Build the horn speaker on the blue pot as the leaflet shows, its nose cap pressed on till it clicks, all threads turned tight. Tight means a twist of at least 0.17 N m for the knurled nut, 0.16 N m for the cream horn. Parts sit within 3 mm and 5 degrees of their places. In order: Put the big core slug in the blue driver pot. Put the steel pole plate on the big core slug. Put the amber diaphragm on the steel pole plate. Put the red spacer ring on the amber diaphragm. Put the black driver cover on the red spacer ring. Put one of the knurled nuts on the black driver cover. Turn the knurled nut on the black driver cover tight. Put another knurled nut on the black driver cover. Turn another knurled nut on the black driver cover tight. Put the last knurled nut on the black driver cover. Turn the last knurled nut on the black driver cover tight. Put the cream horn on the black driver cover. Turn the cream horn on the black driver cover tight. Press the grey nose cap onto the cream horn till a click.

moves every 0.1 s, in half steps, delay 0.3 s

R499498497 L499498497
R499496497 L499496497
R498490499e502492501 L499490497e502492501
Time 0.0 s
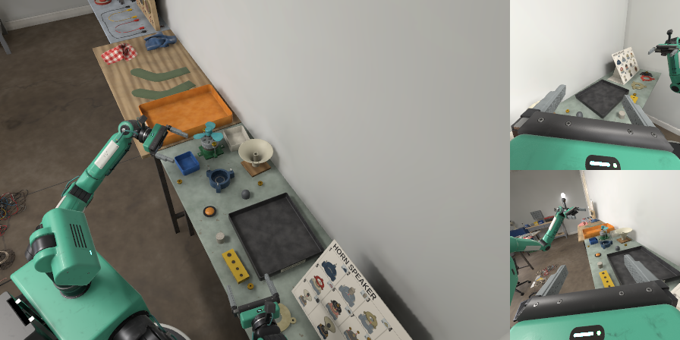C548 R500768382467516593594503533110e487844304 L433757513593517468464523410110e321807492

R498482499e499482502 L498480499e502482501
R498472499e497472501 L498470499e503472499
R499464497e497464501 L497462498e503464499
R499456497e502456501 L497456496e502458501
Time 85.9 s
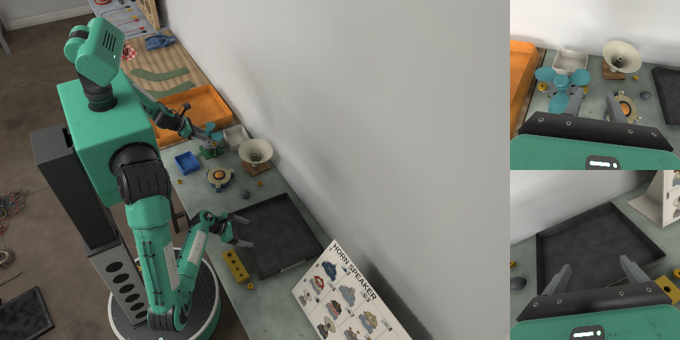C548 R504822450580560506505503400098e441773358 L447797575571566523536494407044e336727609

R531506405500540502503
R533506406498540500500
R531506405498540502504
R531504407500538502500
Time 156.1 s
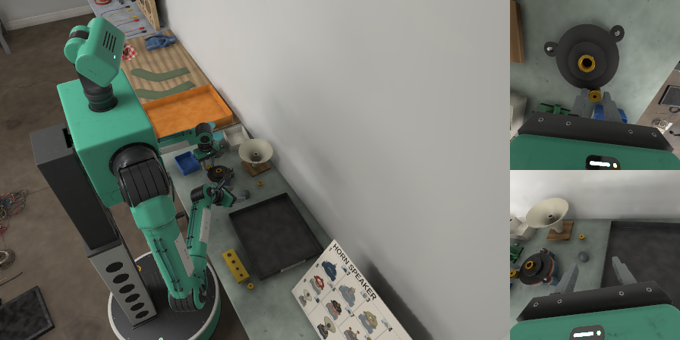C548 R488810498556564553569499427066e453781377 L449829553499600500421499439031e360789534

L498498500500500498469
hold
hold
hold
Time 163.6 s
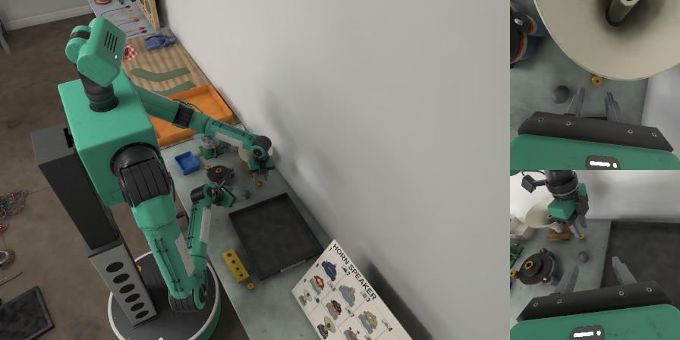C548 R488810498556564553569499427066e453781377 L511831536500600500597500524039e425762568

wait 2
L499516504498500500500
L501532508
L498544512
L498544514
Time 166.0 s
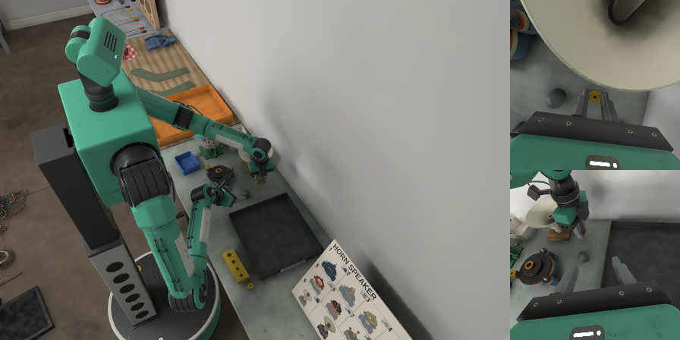C548 R488810498556564553569499428066e453781377 L510833536500600499593500536023e424764567

L471484502500416500500
L469486504500410500500
L471486504500406500500
L471486504500406500500e470526480
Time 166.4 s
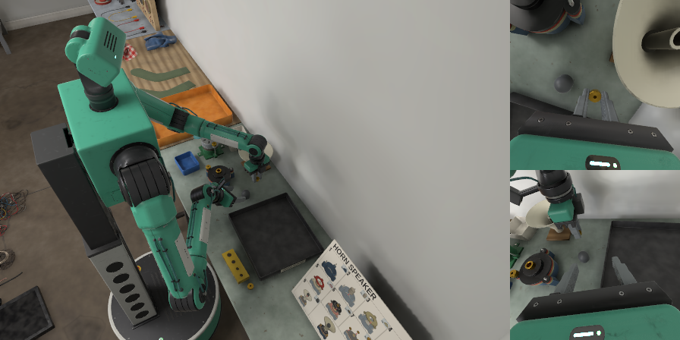C548 R488810498556564553569499428066e453781377 L505829536501600499560500580023e417769566

L473488502500408500500
L473488504500408500500
L475490505500406500500
L475488505502406500500
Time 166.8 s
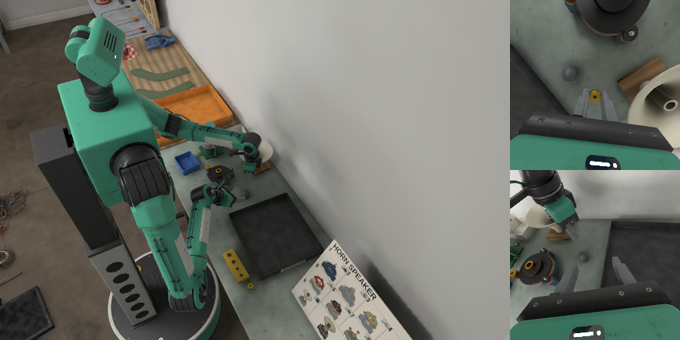C548 R488810498556564553569499428066e453781377 L500827537501600500506500600023e410775562

L475488505502408500500
L475488505500406500500
L477490507500408500500
L475490507500406500500
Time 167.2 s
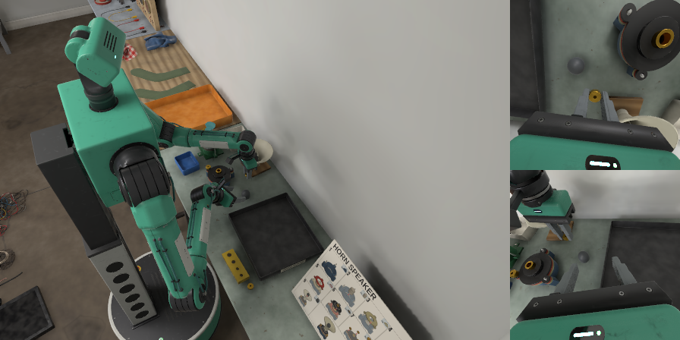C548 R488810498556564553569499428066e453781377 L495825538500600500442500582023e404780554

L475488507502406500500e481518449
L475488509502408500500e485514449
L475488509500408500500e485512444
L474488511500406500500e488512438
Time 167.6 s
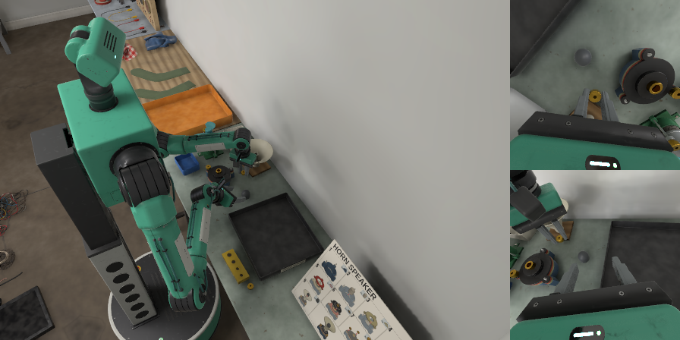C548 R488810498556564553569499428066e453781377 L490823539500600500404500528023e399785543

L472488510500406500500e491510434
L472486512502406500500e493506434
L472486512502408500500e495502435
L472486514502416500500e498500441
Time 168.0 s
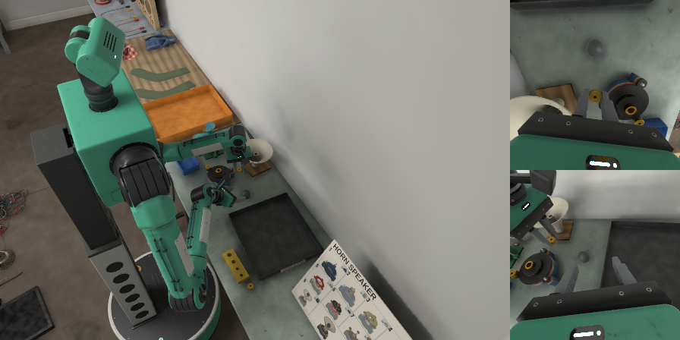C548 R488810498556564553569499427066e453781377 L485821541500600500407500462023e396788530

L474486517502426500500e498498451
L476486527500444500500
L479492538500460500500
L481508540500480500500
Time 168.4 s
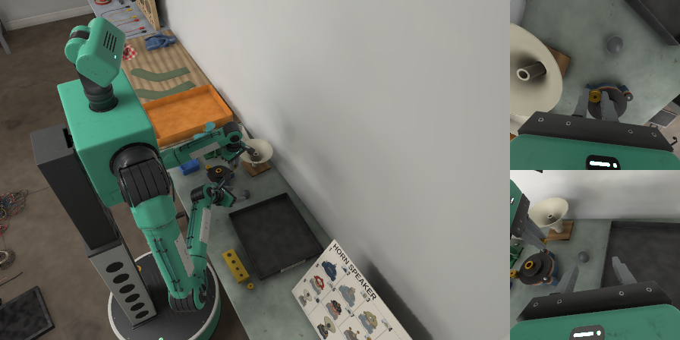C548 R488810498556564553569499427066e453781377 L480818544499600501446500416023e395788518

L480520532
L485518518
L493506505
hold
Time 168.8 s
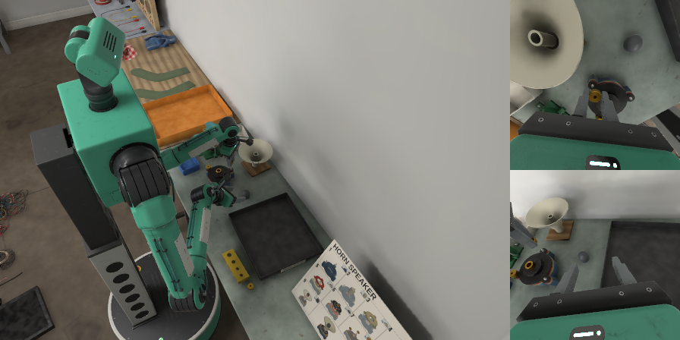C548 R488810498556564553569499428066e453781377 L476819552499600500463500407023e393788517

hold
hold
L498498500500498500500
hold
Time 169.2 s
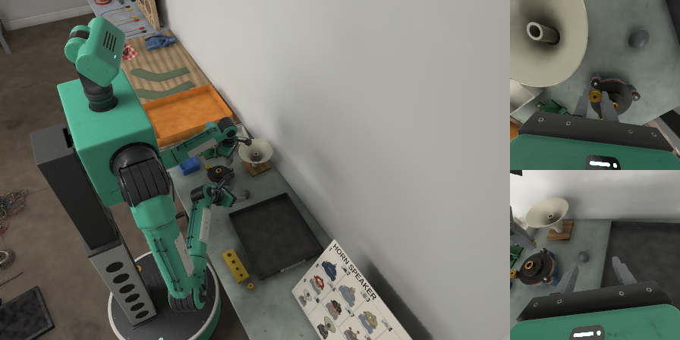C548 R488810498556564553569499427066e453781377 L475820552499600500462500407023e393788517

hold
L503516496
L507534495
L504536497
L500524500
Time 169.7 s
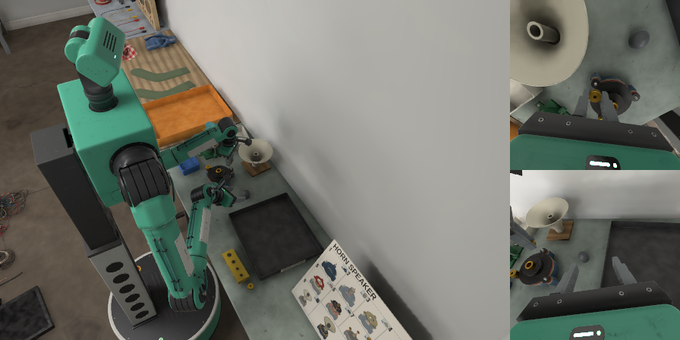C548 R488810498556564553569499427066e453781377 L475820552499600500463500407023e393788517

L498516500
L498512500
L498506500
L498502500
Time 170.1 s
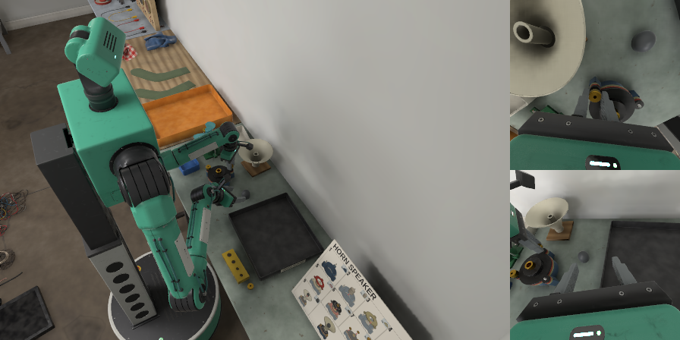C548 R488810498556564553569499427066e453781377 L476827552499600500463500407023e392788516

hold
hold
hold
hold
hold
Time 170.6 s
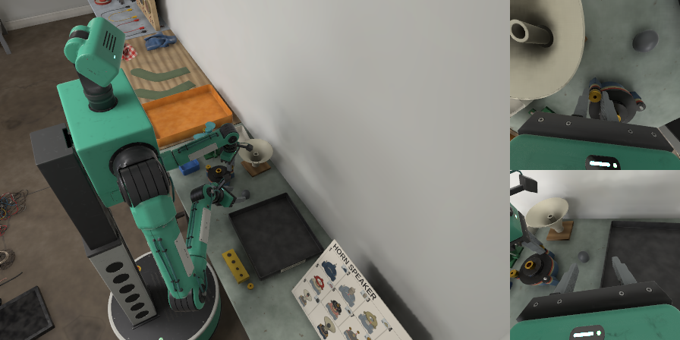C548 R488810498556564553569499427066e453781377 L476828552499600500463500407023e392788516

L498502500500548500500e484506542
L498502500500594500500
L498502500500616500500
L498502500500618500500e475498596
L498502498500618500500
L498502498500618500500
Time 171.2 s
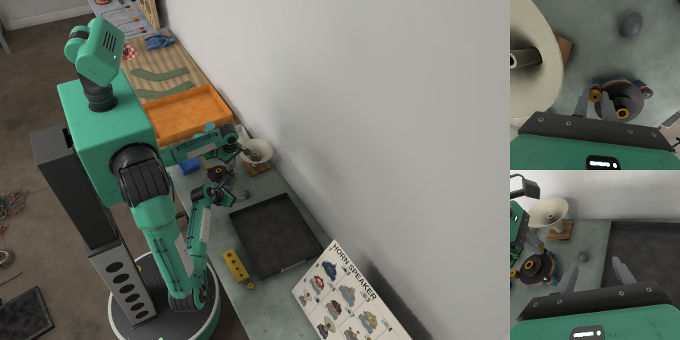C548 R488810498556564553569499428066e453781377 L476828552499600501422500438023e388789528

L498502498500618500500
L498502498500618500500e491478594
L498502498500620500500
L498502498500618500500
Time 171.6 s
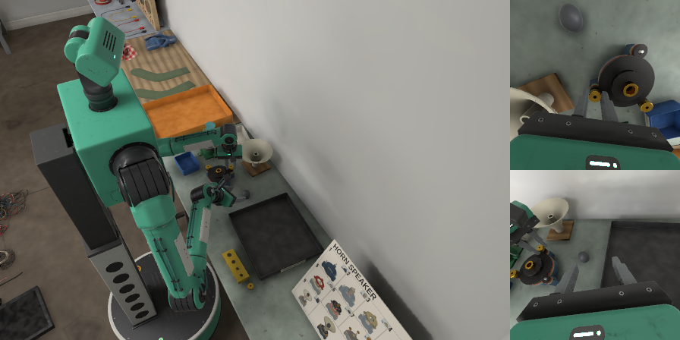C548 R488810498556564553569499428066e453781377 L476828552500600501401500516023e384787546

L498502498500620500500
L498502498500618500500
L498502498500620500500
L498502498500620500500
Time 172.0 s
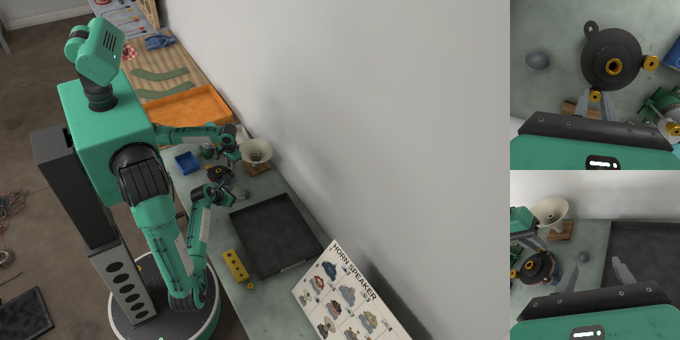C548 R488810498556564553569499428066e453781377 L476828552501600501445500584023e384781564

L498502498500618500500
L498502498500618500500
L498502498500618500500
L498502498500616500500
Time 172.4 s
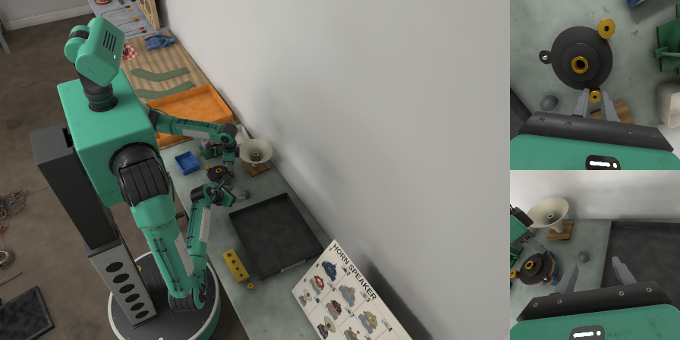C548 R488810498556564553569499428066e453781377 L476828552501600500526500596023e386773578

L498502498500618500500
L498502498500620500500
L498502498500618500500
L498502498500618500500
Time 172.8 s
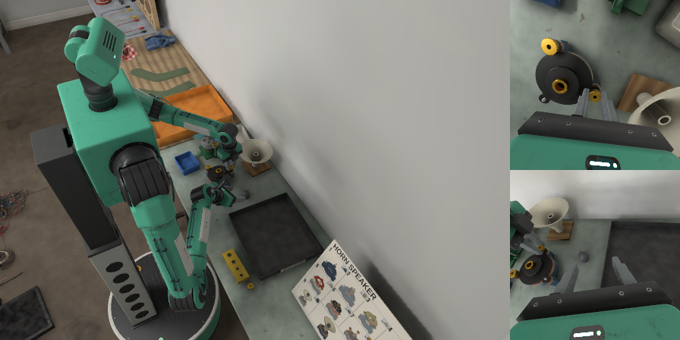C548 R488810498556564552569499427066e453781377 L476828552501600499589500546023e390765587

L498502498500618500500
L498502498500618500500
L498502498500620500500
L498502498500618500500
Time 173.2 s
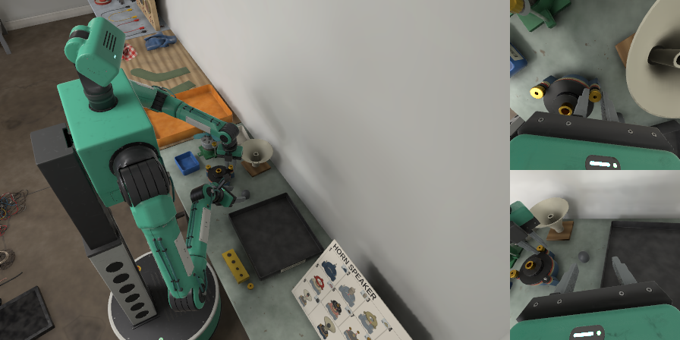C548 R488810498556564552569499427066e453781377 L476828552500600499594500465023e395757594

L498502498500618500500
L498502498500610500500
L498502498500572500500
L498502498500528500500
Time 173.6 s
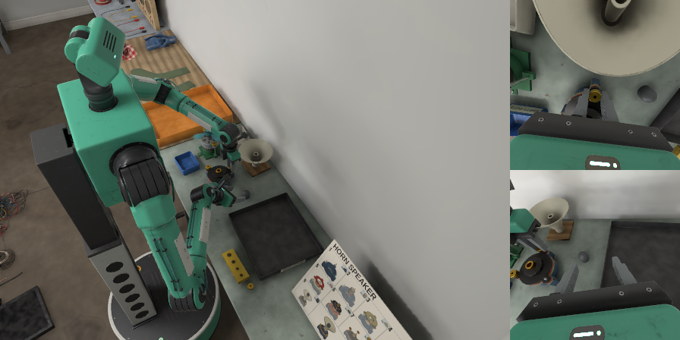C548 R488810498556564553569499427066e453781377 L476828552499600499536500407023e400750599

hold
L498502498500502500500
hold
hold
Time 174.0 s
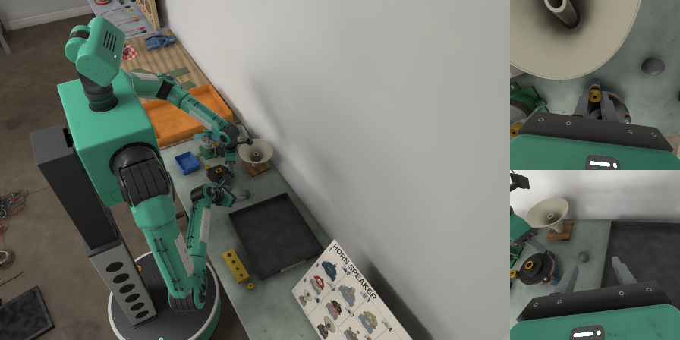C548 R488810498556564553569499427066e453781377 L476828552499600500506500400023e402748600

L498502498500500500510
L498502498500500500508
hold
hold
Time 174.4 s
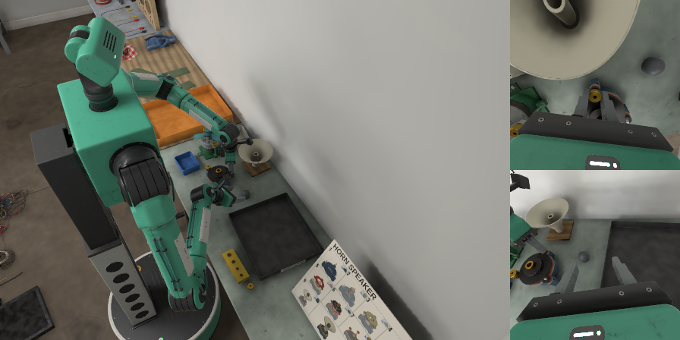C548 R488810498556564553569499428066e453781377 L476828552499600500505500400026e402748600

L496498497500492500500
L498498498502454500500
L498498500502412500500
L498498500500388498500
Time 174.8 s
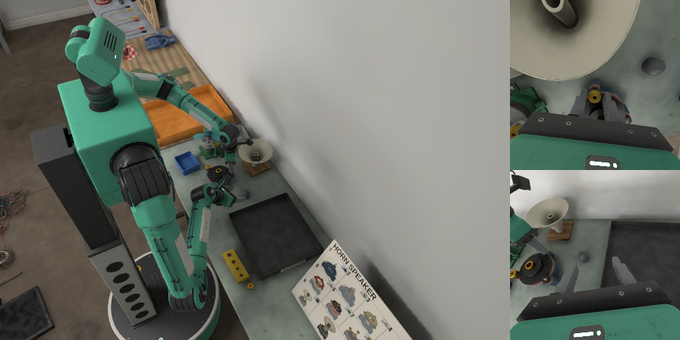C548 R488810498556564552569499427066e453781377 L476829552499600500507500400031e402748600

L498498500500382498500
L498498500500384500500
L500500500502384500500
L500500500502384500500
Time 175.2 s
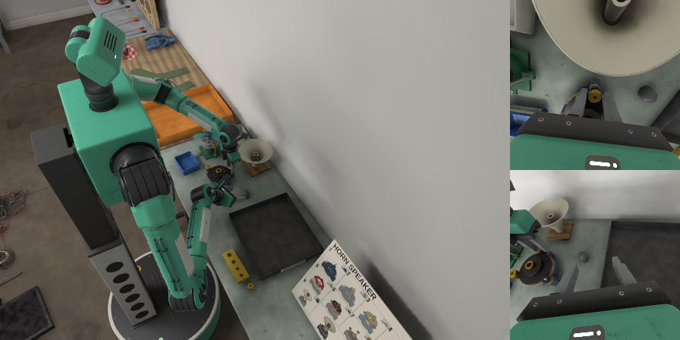C548 R488810498556564553569499428066e453781377 L476829552500600499571500429031e397754597

L498498498502384500500
L498498498500384500500
L498498498500382498500
L498498502502382500500
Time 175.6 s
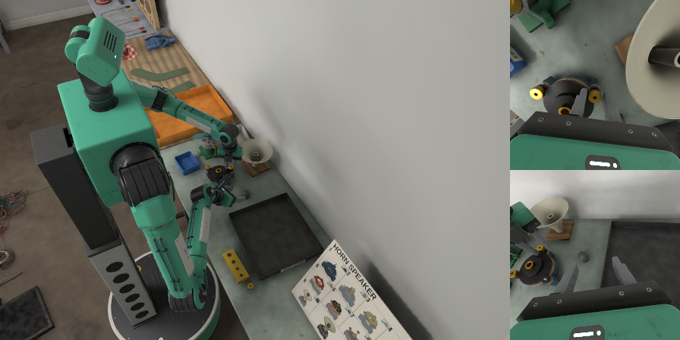C548 R488810498556564553569499428066e453781377 L476829552499600500600501504031e393761591

L498498500502386500500
L498500498500384500500
L498500498500384500500
L498498500502384500500
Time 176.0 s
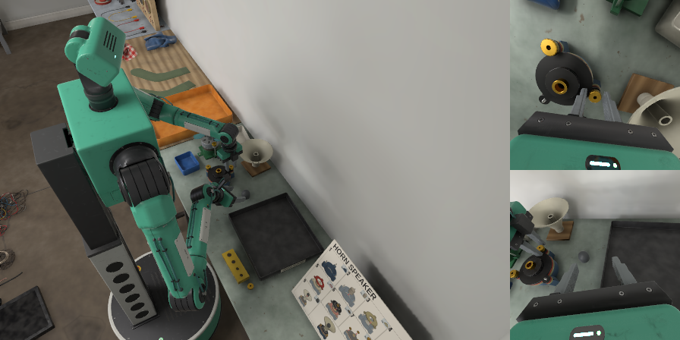C548 R488810498556564553569499428066e453781377 L476829552500600500564501577031e389769584

L500498500502384500500
L500498498500384500500
L498500498500384500500
L498500498500384500500
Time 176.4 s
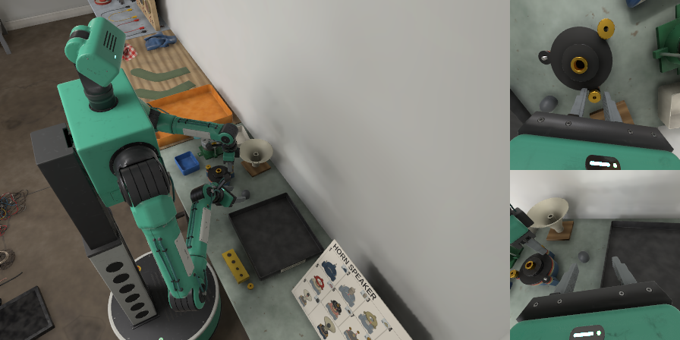C548 R488810498556564553569499427066e453781377 L476829552500600500485500599031e386777572

L500498500502384500500
L500498500502384500500
L498498500502382500500
L498500500500384500500
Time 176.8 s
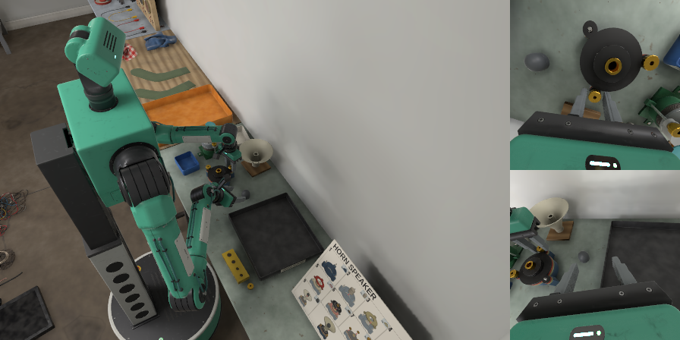C548 R488810498556564553569499427066e453781377 L476829552500600499417500556031e384784557

L498498498500384498500
L498498500502384500500e516510413
L498498500502384500500
L500498500502384500500
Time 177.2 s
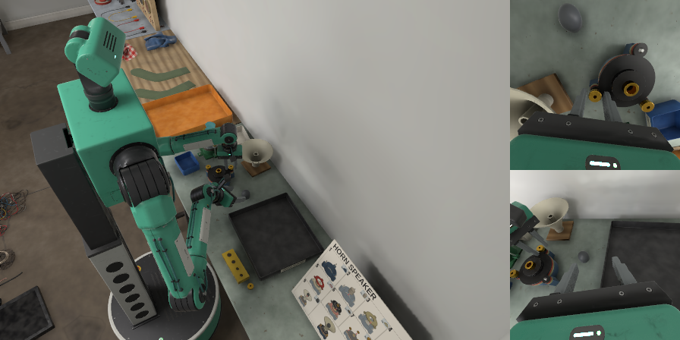C548 R488810498556564553569499427066e453781377 L476829552500600499403500475031e385789539

L498498498502392500500e525496417
L498498500502430500500
L498500500500474500469
hold
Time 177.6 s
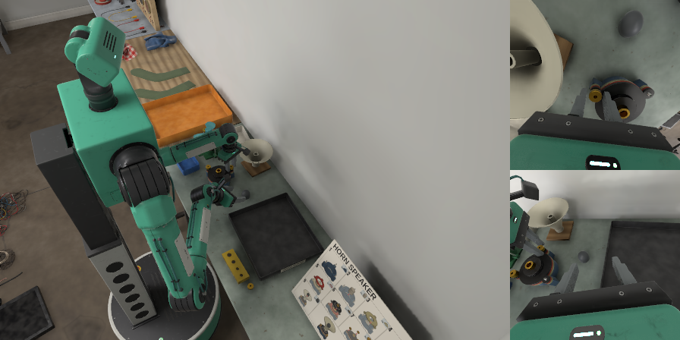C548 R488810498556564553569499427066e453781377 L476829552500600500452500412031e390789520

hold
hold
L498498500500508498500
L500498500500546498500
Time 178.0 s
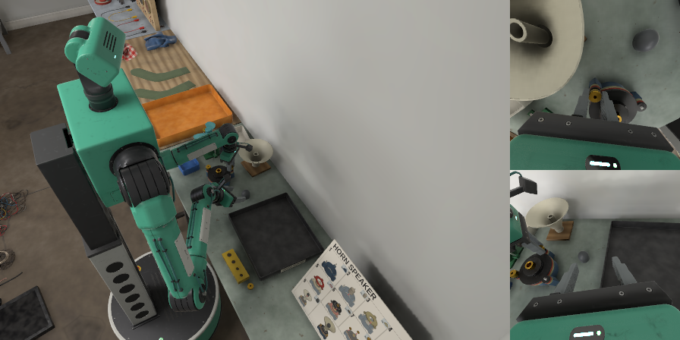C548 R488810498556564553569499428066e453781377 L476829552500600500462500407023e391788518

L500498500500590500500
L500498500500612500500e478502592
L500498500500618498500
L498498500500618498500
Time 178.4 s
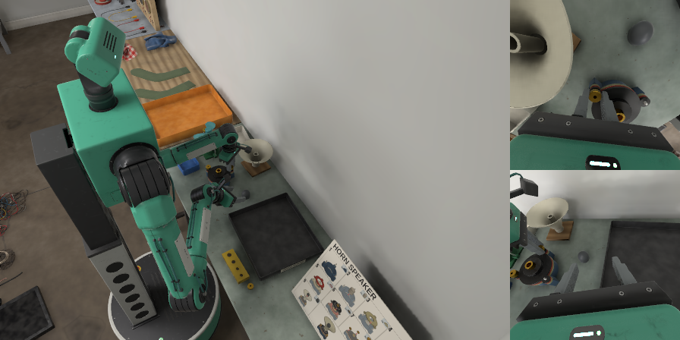C548 R488810498556564553569499428066e453781377 L476829552500600500436500423023e389789524

L498498500500616500500
L498498500500616500500e493480594
L498498498500618498500
L498498498500618500500
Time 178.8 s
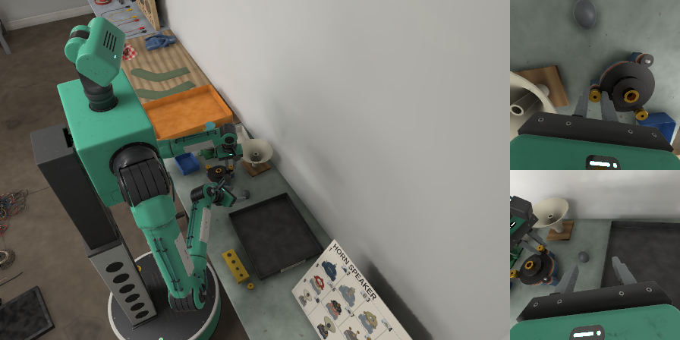C548 R488810498556564553569499427066e453781377 L476829552500600499400500496023e385788543

L498498498500618500500
L498498498500618500500
L498498498500616500500
L496498499500616500500
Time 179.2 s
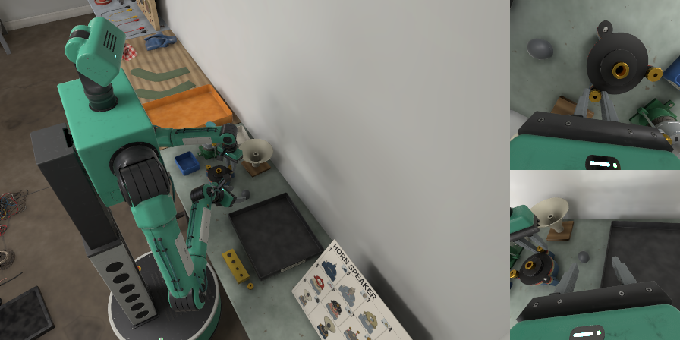C548 R488810498556564553569499428066e453781377 L476829552500600499431500572023e384782561

L496498499500616500500
L496498499500616500500
L496498499500616500500
L496498499500616500500
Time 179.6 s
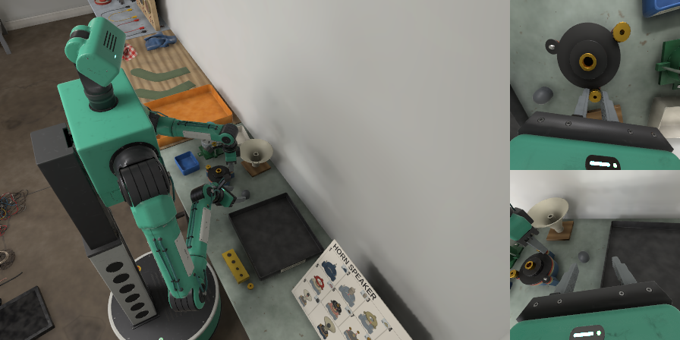C548 R488810498556564553569499427066e453781377 L476829552500600500507500600023e386775575

L496498499500616500500
L496498499500616500500
L496498499500616500500
L498498500500616500500
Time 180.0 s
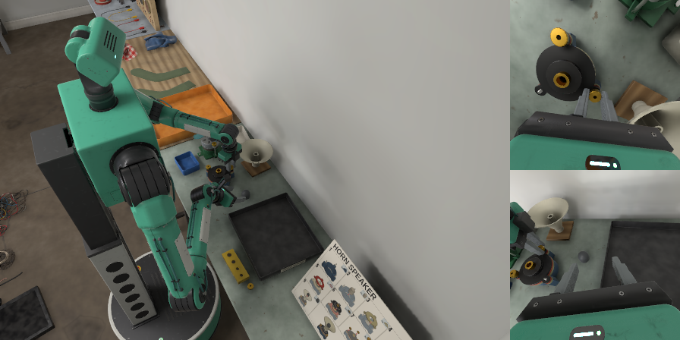C548 R488810498556564553569499427066e453781377 L476829552500600500579500562023e390767585

L498498500502616500500
L498498500502618500500
L498498500500618500500
L498498500500618500500
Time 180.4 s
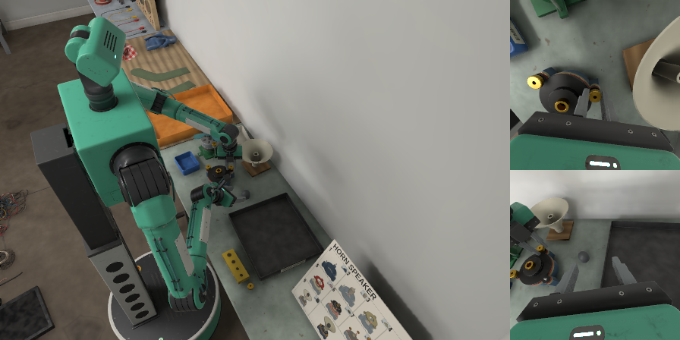C548 R488810498556564553569499427066e453781377 L476829552500600500599500483023e394759593

L498498500500608500500
L498498500500570500500
L498498500500528500500
hold
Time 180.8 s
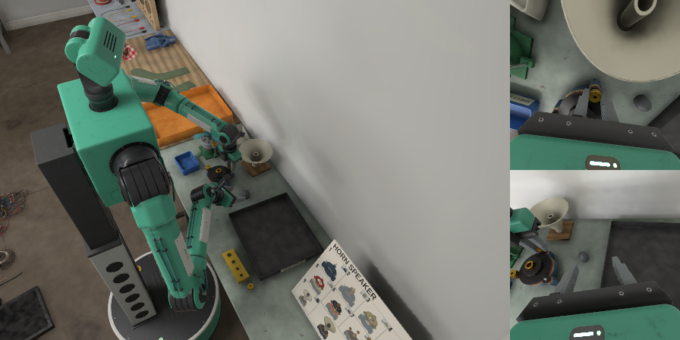C548 R488810498556564553569499427066e453781377 L476829552500600500555500417023e399752598

hold
L498498500500500500510
L498498500500498500509
hold
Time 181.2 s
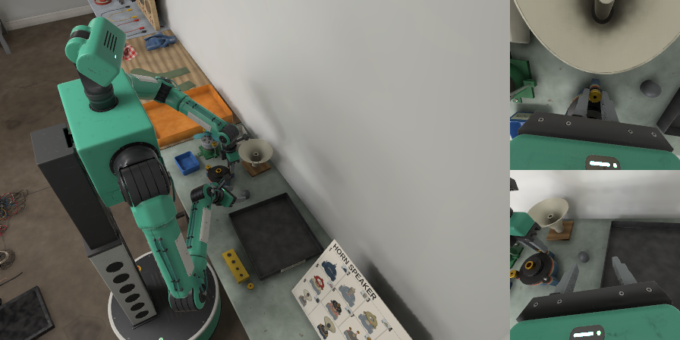C548 R488810498556564553569499427066e453781377 L476829552500600500544500410023e399751599

L500496498
L500496498500492500500
L500498498500454500500
L500498498500412500500
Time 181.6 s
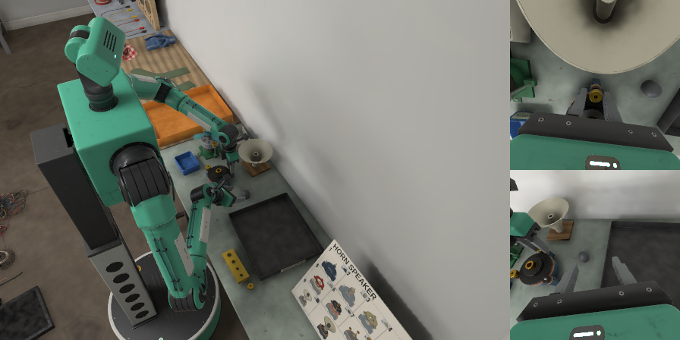C548 R488810498556564553569499428066e453781377 L476829552500600500545500411032e399751599

L498498498500390500500
L498498498502386500500
L498500498502384500500
L500498500502384500500
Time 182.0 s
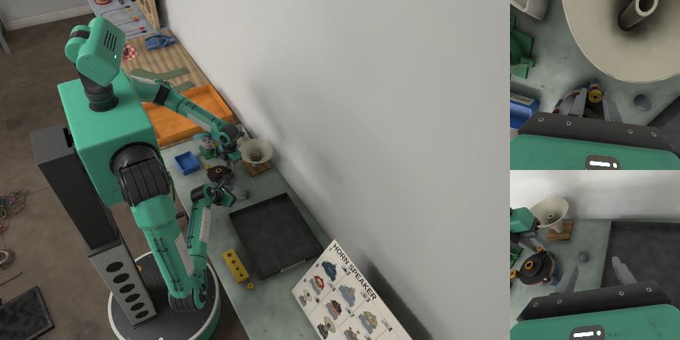C548 R488810498556564553569499428066e453781377 L476829552500600500583500444032e396755596

L500498500500386498500
L498498498500384498500
L498500500500384500500
L500498500502384500500
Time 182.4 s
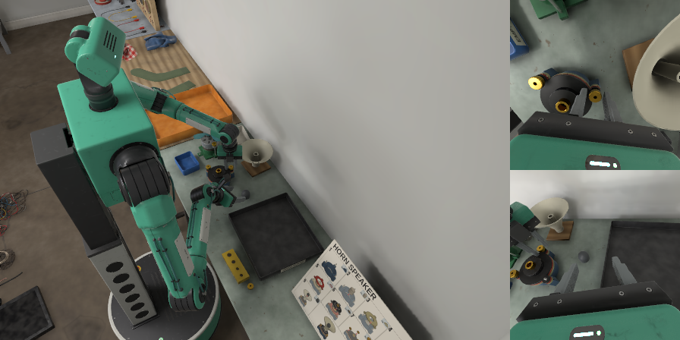C548 R488810498556564553569499428066e453781377 L476829552500600500597500523032e392763590

L500498500502384500500
L498498498500384500500
L498498500500386500500
L498498498500384500500
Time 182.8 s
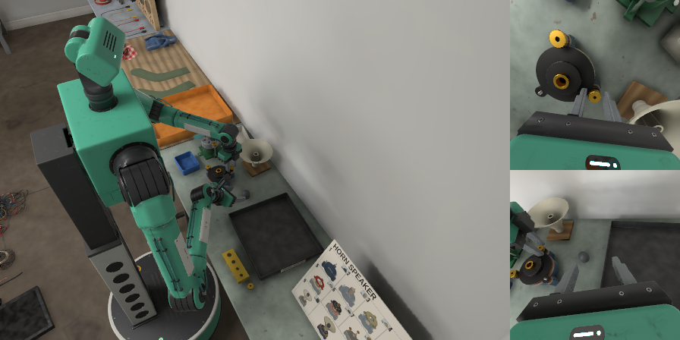C548 R488810498556564552569499428066e453781377 L476829552500600500548500588032e388770581

L498498498502384500500
L498500500502384500500
L500500500500384500500
L500500500500384500500
